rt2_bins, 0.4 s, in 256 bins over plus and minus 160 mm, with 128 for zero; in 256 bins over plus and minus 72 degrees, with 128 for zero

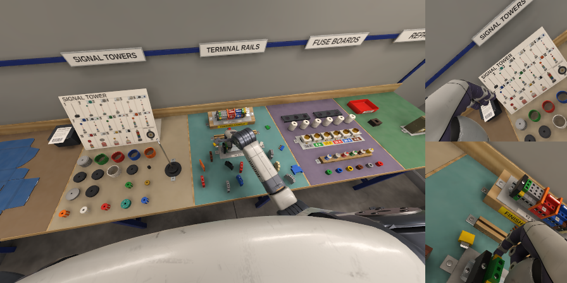R 537 -153 65, 0 7 -100, 100 1 1, 29, tips 15 16 124, 15 76 125, 6 45 63, -10 43 56, -22 41 51. L 378 506 522, 0 0 -100, -100 0 0, 96, tips 15 12 123, 21 -106 124, 4 -106 125, -13 -107 122, -28 -104 102. Base. Head -9 54. Camera 122 -11 703, 58 -9 -81, -15 -99 0

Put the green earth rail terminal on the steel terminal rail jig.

0 128 130 120 128 127 128 218 128 128 128 128 128 128 128 128 128 128 128 128 128 128 128 128 128 128 128 128 128 0 128 128 128 128 128 128 128 128 128 128 128 128 128 128 128 128 128 128 128 128
